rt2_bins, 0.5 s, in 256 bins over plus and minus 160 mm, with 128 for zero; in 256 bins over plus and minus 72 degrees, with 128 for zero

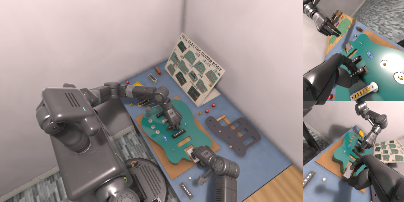R 379 -187 958, 1 0 -100, -1 100 0, 27, tips 15 26 125, 24 68 125, 6 68 126, -10 40 66, -21 39 60. L 399 62 899, 12 0 -99, 1 100 0, 13, tips 15 -32 124, 24 -59 125, 6 -59 125, -10 -42 56, -22 -42 51. Base. Camera 126 -319 1890, 21 50 -84, 86 -51 -9

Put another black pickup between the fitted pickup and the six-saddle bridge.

0 128 128 128 128 128 128 184 128 128 128 128 128 128 128 128 128 128 128 128 128 128 128 130 128 119 128 138 128 255 128 128 128 128 128 128 128 128 128 128 128 128 128 128 128 128 128 128
